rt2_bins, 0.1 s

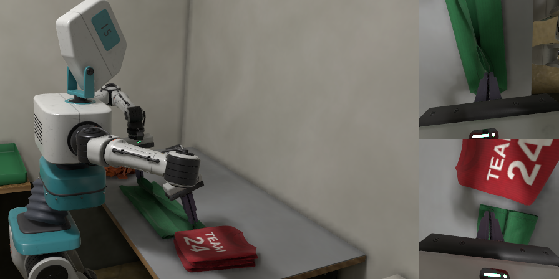R 404 -234 46, 32 0 -95, -95 0 -32, 4. L 336 120 92, 12 0 -99, -99 0 -12, 3. Base. Camera -269 -1450 725, 49 83 -27, 87 -49 8

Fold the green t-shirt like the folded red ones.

0 126 128 126 128 125 128 244 123 128 122 128 128 128 255 128 128 128
